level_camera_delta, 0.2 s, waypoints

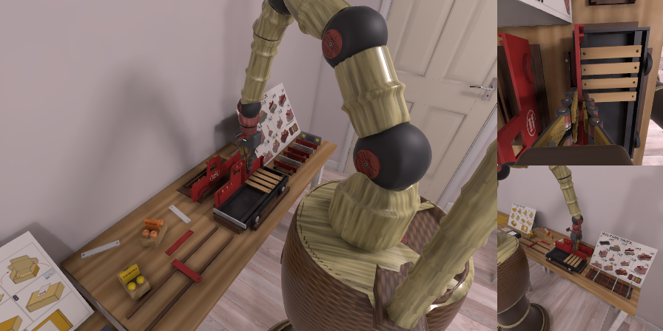R 4 696 898, -2 100 -2, 83 0 -56, 5. Base. Camera 799, 1 60 80, 100 -1 0

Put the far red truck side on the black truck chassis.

R499505498502500499495 B500500500
